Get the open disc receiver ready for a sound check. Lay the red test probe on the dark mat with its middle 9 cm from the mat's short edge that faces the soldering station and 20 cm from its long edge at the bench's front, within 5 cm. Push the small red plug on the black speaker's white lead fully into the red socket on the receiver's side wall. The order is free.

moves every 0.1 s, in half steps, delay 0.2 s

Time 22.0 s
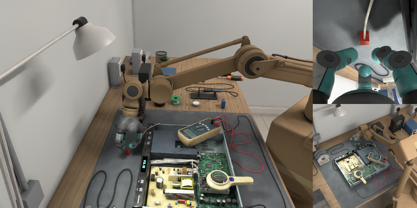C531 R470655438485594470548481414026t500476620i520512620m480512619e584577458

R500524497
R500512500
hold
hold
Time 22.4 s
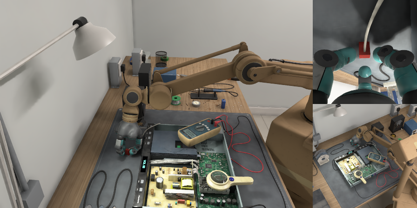C531 R470662437485594469548479415030t500475620i522513620m478513620e583583458

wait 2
Rt500502500i498499500m502499500
Rt500505500i495497502m505497501
Rt500505500i494497502
Rt500503499i496498497m504498498
Rt500506497i490494493m508495494
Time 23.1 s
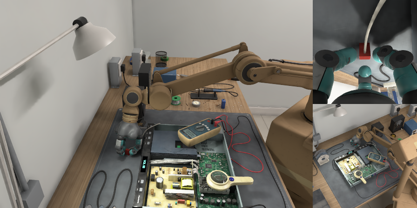C531 R470662438485594469548479414027t500476620i521512621m479512620e583583458

R500490500t500501500i498499500m502499501
R500478500i500500501m500500501
R501468498t500502499i497498498m501499499
R503462500t500504497i494497495m504498496
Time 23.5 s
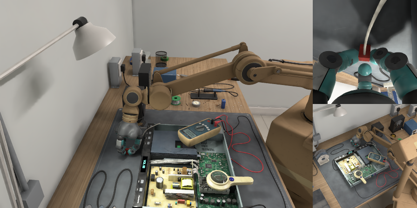C531 R470661438485594469548479414016t500480619i516509620m485508618e583583458

R500460500t500503498i495497496m502499497
R500464500i495497499m502499501
R500478500t500503499m502499502
Ri494497498m502499501
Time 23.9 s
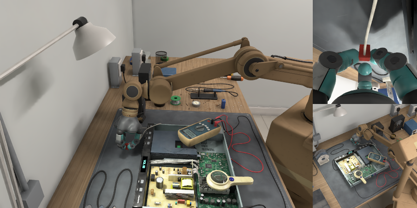C531 R470654438485594469548480414014t500480619i516509620m487508617e583578458

hold
hold
R507482508500498500500t500506497i491495495m504498498
R511468518500496500500t500509494i486492490m509495494
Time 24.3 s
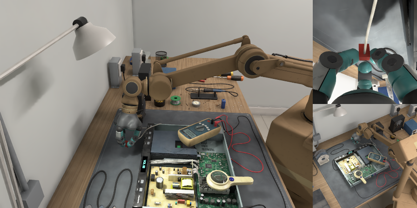C531 R470651438485594469548480414013t500480619i515509621m488507619e584577458

R523458532500494500500t500511493i484491488m510494492
R532462544500490500500m508495494
R545470554502486501500i484491488m504498497
R554480561502482501500
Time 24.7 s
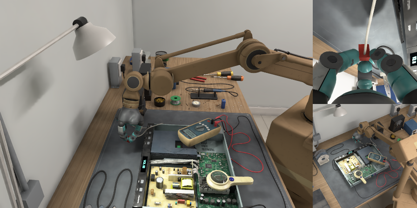C531 R472646441486594469550480416007t500481619i515508621m495503615e585571460

R559486564500480500500
R560492567500480500500
R560494567500480500500m501499500
R561496566500480500500
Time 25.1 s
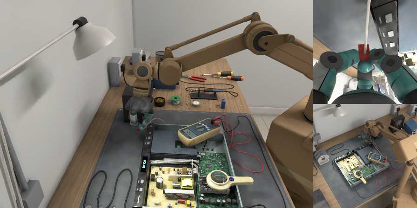C531 R483642453489594468560480422005t500481619i514508621m497502613e591557465

R564496561501480498500
R565498556503482500500i484490487m501499499
R563502550502482501500
R560504543500482500500
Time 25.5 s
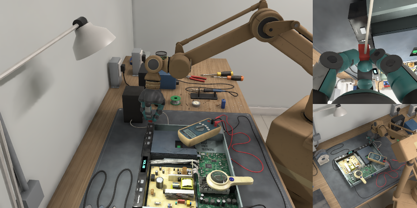C531 R496641466493594466570481431005t500481619i514508621m497502614e596548471

R556506535498484499500
R552508527500486500500
R546510522500488500500t500509494i484489487m500499499
R538512516500490500500i484489486
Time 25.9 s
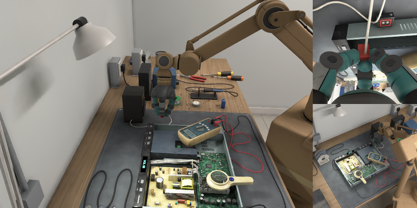C531 R508642475496594466578481440005t500481619i514508621m497502614e602541475

R527516508i484489486
R519516502501496498500i484489486
R508510499t500510494i484489486
R503504500i483489486m501499499
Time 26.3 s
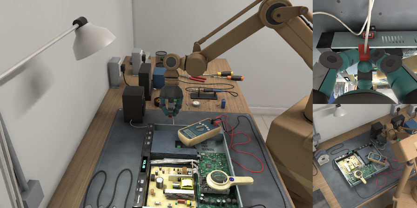C531 R516645478498594465582482446006t500481619i514508621m497502613e604539477

Ri483488486m501499499
Ri483488486m501499499
Rt500512492i481487482m503497497
Rt500515490i478485478m506495494
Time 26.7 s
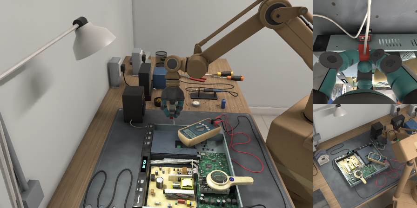C531 R518646478499594466582482446006t500481619i514508621m497502613e604539477

Rt500515489i477485477m506495493
Ri478485476m506496493
Ri477485476m505496494
Rt500515490i477485476m504496495
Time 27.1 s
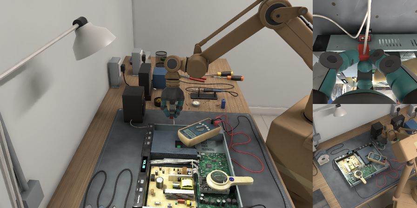C531 R518646478499594466582482446004t500481619i513508621m498501613e604539477

Ri478485476m504496495
R500500500i478484476m504496495
R501510498498496496500i478484476m504496495
R504522498496492495500i478484476m504496495
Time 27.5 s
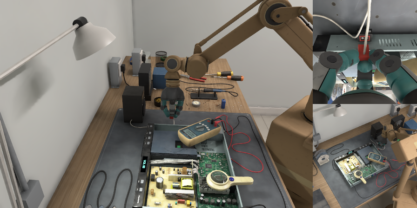C531 R518646478499594466582482446004t500481619i513508621m498501613e604539477

R502526497i478484476m504496495
R502524494i478484476m504496495
R500518487i478484476m503496496
R499514484i478484476m503496496
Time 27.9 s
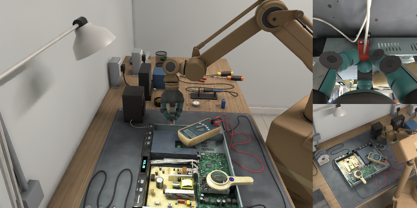C531 R518650478502593464584479450004t500481619i513508621m498501613e601542478

R499508484i478484476m503496496
R500504487i478484476m503496496
R499502492i478483475m503495496
R499504494i478483475m503495496
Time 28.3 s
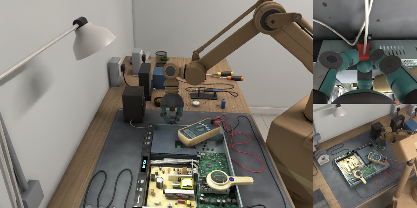C531 R518653475502593464584479450004t500481619i513508621m497501613e600544477

R501504498i478483475m503495496
R501506498i478483475m503495496
R500508500i478483475m502496496
R500510500i478483475m502496497
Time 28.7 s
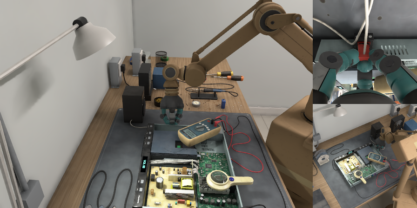C531 R517654474502593464584479450004t500481619i513508621m498501613e600544476

R500512500i477483474m501496497
R500512497i478483474m501496498
R500512497i478483474m500496498
R500512497501500498500t500516488i479488480m507496493
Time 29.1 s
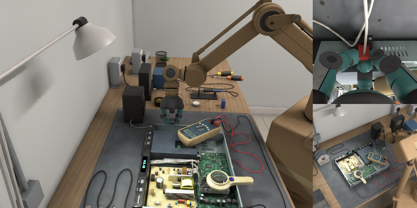C531 R518655474502593464584479450004t500481619i513508621m498501612e599545476

hold
hold
R500502497
R500496497
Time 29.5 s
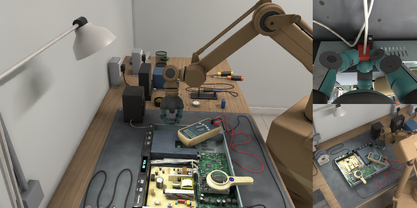C531 R518655474503594465584479450003t500481618i513508621m499501612e599545476

R501494498
hold
Rt500512492i483490486m502499497
Rt500511493i484491488m501499498
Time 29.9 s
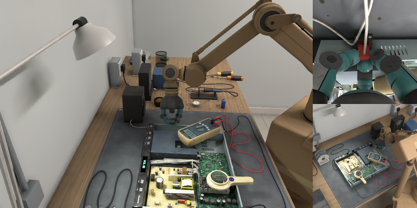C531 R518654474503594465584479450004t500481618i514508621m498501612e599544476

R500498500
R500492500497500500500
R500486500494500501500
R502482501
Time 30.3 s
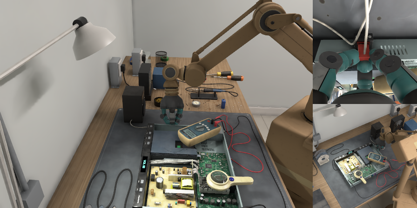C531 R518654474503594465584479450005t500481619i514508621m497502612e599544476

R502482501
R500488500
hold
R500506500
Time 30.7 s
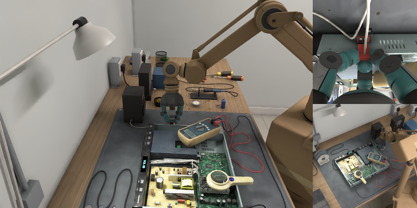C531 R518650474502593463584478450005t500481619i514508621m497502612e601543476

R500512500
R500516500
R500514500
R501512498
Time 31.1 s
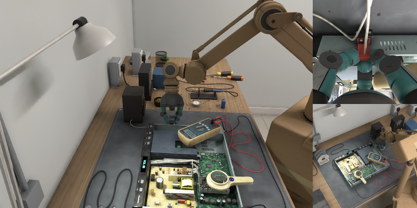C531 R517652474502593462584478450005t500481619i514508621m497502612e600543477

R501510498
R500510500
R500512500i482491485m504498497
R501516498t500513491i480489482m505497495
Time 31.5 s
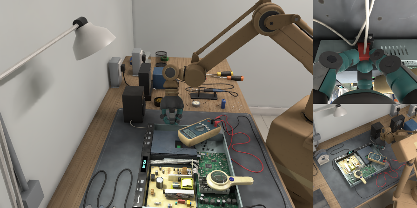C531 R518654474502593462584478450005t500481619i514508621m498501612e599545477

R501520498t500515490i478488481m506497494
Rt500516489i478487480m506496494
R500520500
hold
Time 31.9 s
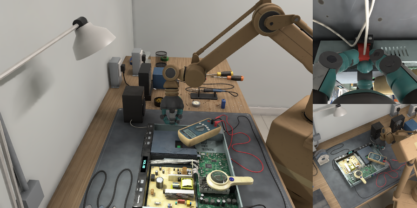C531 R518655474502593462584478450003t500481618i513508621m498501611e599545477

hold
R501508498
R500496500
R500494500
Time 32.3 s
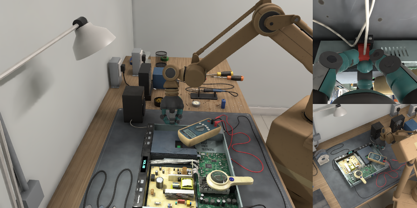C531 R518655474502593463584478450003t500481618i513508621m498501611e599545477

hold
Rt500512492i483490485m502499498
Rt500511493i484491487m501500499
hold
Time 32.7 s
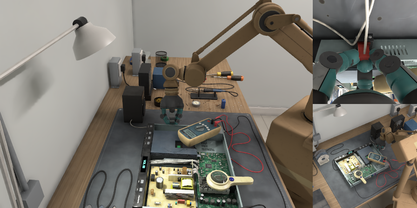C531 R518654474502593463584478450004t500481619i514508621m499501612e599545477

R501496498
hold
R500496500
hold
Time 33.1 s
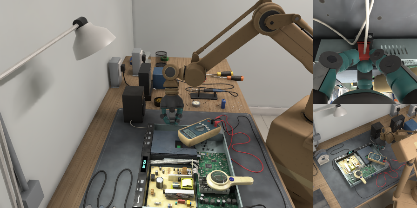C531 R518654474502593462584478450004t500481619i514508621m498501612e599545477

hold
hold
R500490500501498496500
R500480503502496494500
R499474504504496495500
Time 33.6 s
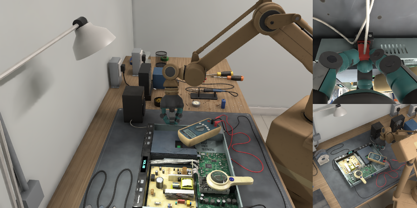C531 R517653474503593463584477450004t500481619i514508621m498501612e600544477

R501474506
R500480503503500500500
R500488503504502501500
R501502498
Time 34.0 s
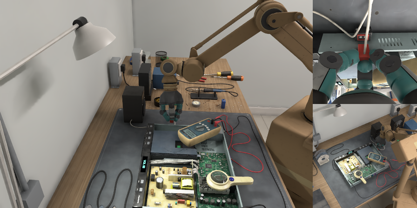C531 R517648475506593464584476452004t500481619i514508621m498501612e600543476

R501514496503500500500
R499522494
R499522494
R501520496
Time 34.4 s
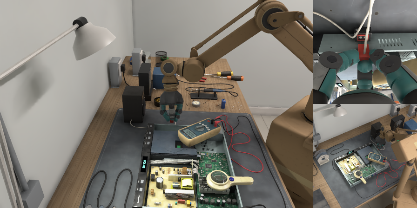C531 R517649475506594467584477450004t500481619i514508621m498501612e601542476

R501516498
R500512500
R500510500
R501512498
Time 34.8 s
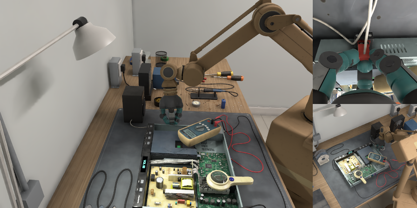C531 R517654474506594467584477450004t500481619i514508621m498501612e599545475

R501514498t500512492i483490485m503499497
R500518497t500514491i480489483m504498496
R500522497503500500500t500515489i478488480m505498495
R500522497t500516489m505497495
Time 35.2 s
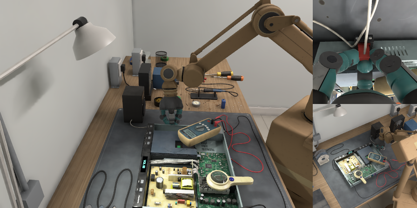C531 R517655474506594467584477450004t500481619i514508621m499501611e598546476

R498522496506500499500t500515489i478487479
R498522496506500499500
R498522496507500500500
R498522496
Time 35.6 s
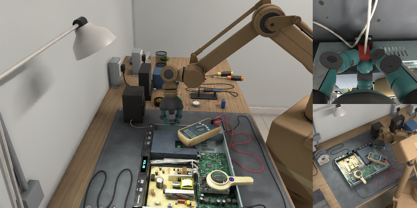C531 R517655474506595469584478450003t500482618i514508621m500500610e598546475

hold
hold
R497508498
R498494499
R498492499
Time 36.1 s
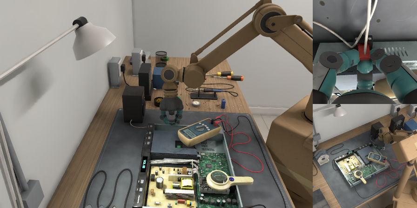C531 R517655474506596472584480449002t500482618i514508621m500500610e598545474

hold
hold
Rt500514491i480488483m503498497
R502498501t500509494i485492489m498501502
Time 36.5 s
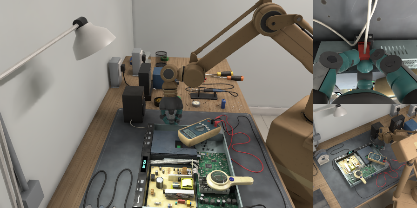C531 R517654474506596472584480449003t500481618i514508621m499500611e599544474

R504490511t500507496i488493492m496502504
R509482522500502500500t500506496i490494493m495503504
R519482534498504499500t500505497i491495494m495503504
R532490541498506499500t500505498i493496496
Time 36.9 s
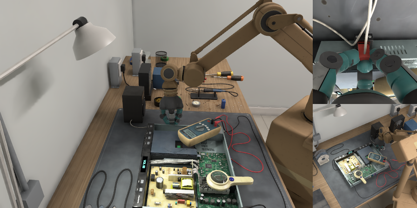C531 R517653474506596472584480449004t500481619i515508622m498501612e599544474

R538502543498508499500t500504498m495503504
R541514538497508500500i494497496
R536526532497506500500
R529534524500504500500t500504498i494497497m498501502
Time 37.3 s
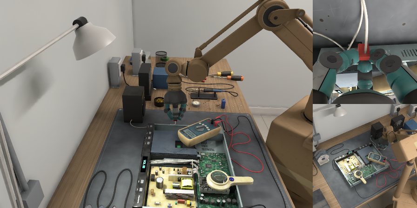C531 R523651482505595470581479446009t500480619i515509622m494504616e603540478

R518536513500504500500m498501501
R510534507
R505528504t500503498
R503520502
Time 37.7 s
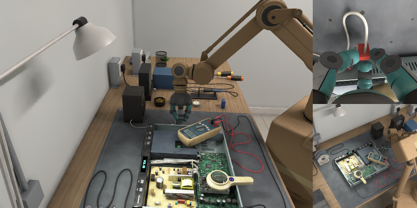C531 R529658487503595469579479443012t500480619i515509622m490506618e603541482

R502510501i495497497m499500501
hold
Rt500505498i494497496m501499500
Rm502499499
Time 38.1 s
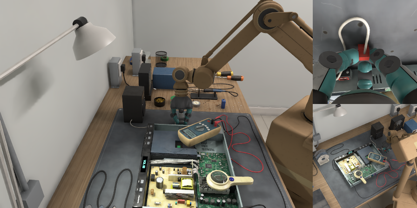C531 R530662488503595469579479443012t500480619i515508622m490506618e601544483

Rt500504498i495497497
Rt500501499i498499499m499500500
Rt500499500i500500499m498501500
Ri501501498m497502499
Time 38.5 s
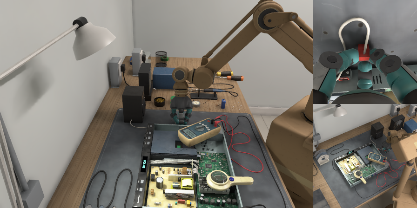C531 R530662488503595469579479443011t500480619i515508622m490506618e601544483

Rt500499500i504502499m496502499
Rt500499500i503502498m496502499
Rt500497500i503502498m496502500
hold
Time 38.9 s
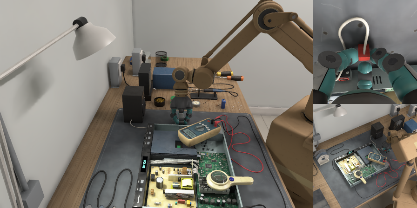C531 R530662488503595469579479443015t500479620i516509621m489506617e601544483

Rm496502501
Rt500499500i502501501m495503502
Rm495503502
R500496500489502504500
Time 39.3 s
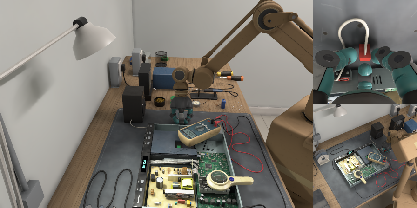C531 R530662488503595469579479443021t500476620i519511619m485509617e601544483

R502494501479504512500
R502494504474506515500m498501501
R502494504475506514500
R499496502484504508500
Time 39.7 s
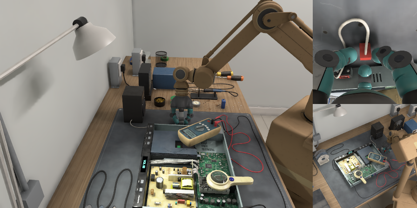C531 R530662488499593462579477443026t500476620i520511620m481511619e602544484

hold
R500498500
hold
hold
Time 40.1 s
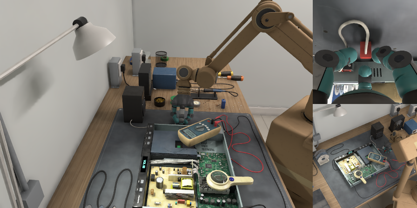C531 R530661488492587452579476444026t500476620i520511620m480512619e602545488

hold
R503498500
R504498498
hold
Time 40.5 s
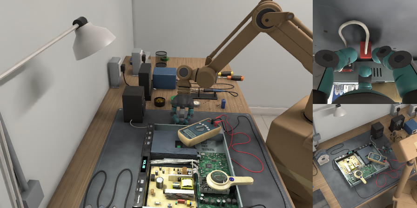C531 R530661488493587452579476444027t500476620i520511620m480512620e602545488

hold
hold
Rt500503500i496498502m503498501
Rt500502499i497498499m503498499
Rt500507497i490495494m509495495
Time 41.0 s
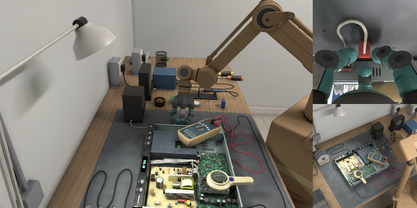C531 R530661488493587452579476444027t500476620i520512620m480512620e603545488

Rt500502500i498499500m503498501
Rt500501500i498499499m502499499
Rt500503498i494497496m504497497
Rt500506495i489494491m509495492
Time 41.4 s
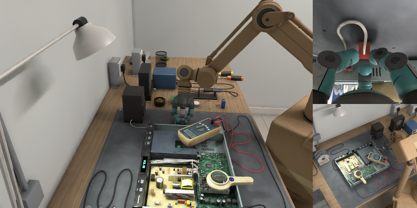C531 R530661488493587452579476444018t500479619i516509620m485509619e603545488

Rt500505496i491495493m506496494
R500494500t500505497i492495496m504498497
R498484499t500506497i491495495m502499498
R497474498t500507496i489494494m502499498
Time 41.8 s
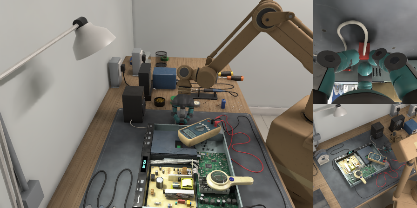C531 R530661488493587452579476444011t500480617i514508618m491505613e603545488

R495466496t500507496
R492460497m501499499
R492460497m500500501
R494470498
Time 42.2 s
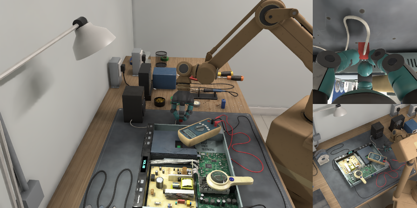C531 R529655488493588452579476444009t500480618i514508620m493504612e604542487

R498486499
hold
hold
R490496493494498501500t500511494i485491487m505497495
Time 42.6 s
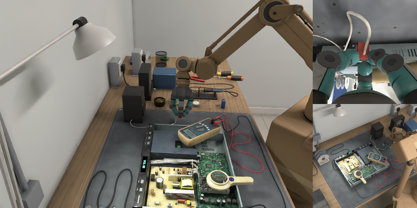C531 R528650487493588452579476444009t500480618i514508620m492504613e607539486

R480494483489496502500t500514491i481488482m509495491
R471496476486494502500i481488481
R470496473486494502500m505497495
R472498474489494502500i481488481m502499497
R475500476492494501500
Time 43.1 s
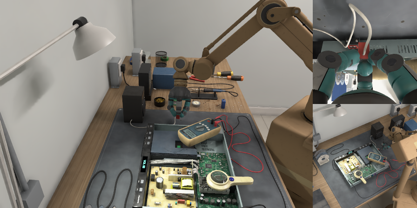C531 R524650484493584447581473447005t500481618i514508620m497501608e605541486

R481500478494496501500
R485500484494498501500t500512491i481488482m500500501
R492500491
hold
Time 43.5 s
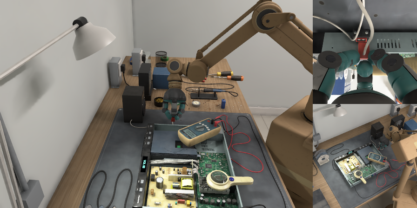C531 R519650479495581441583471452003t500481618i513508620m499500605e601545485

hold
Ri480488481
R501500498
R500502493500492497500
